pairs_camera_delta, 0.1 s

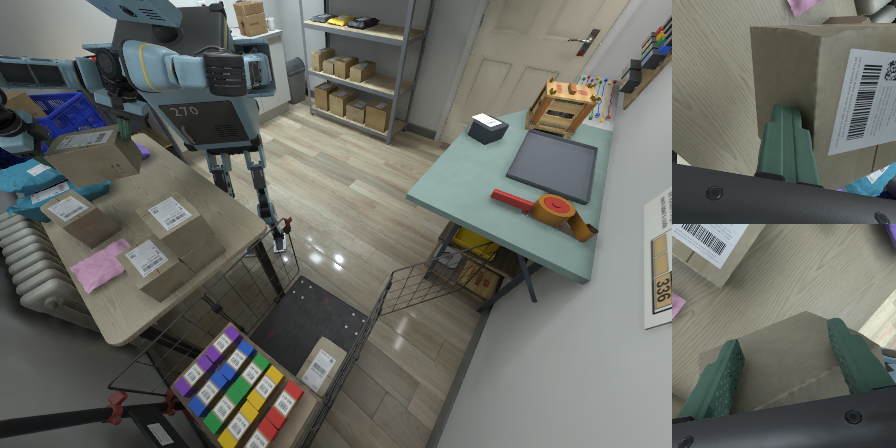R -852 -209 715, -19 31 93, -34 -91 23, 66. L -670 -277 753, -39 75 53, -90 -18 -41, 0. Base. Camera 1490, -2 -64 -77

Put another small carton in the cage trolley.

R: position x=+2 y=-2 z=+0 rotation rx=+0.0 ry=-0.2 rz=-0.1 grip=-1 | L: position x=-3 y=+0 z=-3 rotation rx=-0.5 ry=-0.5 rz=+0.6 grip=+1 | base forward=+2 left=+2 turn_left=+0.3
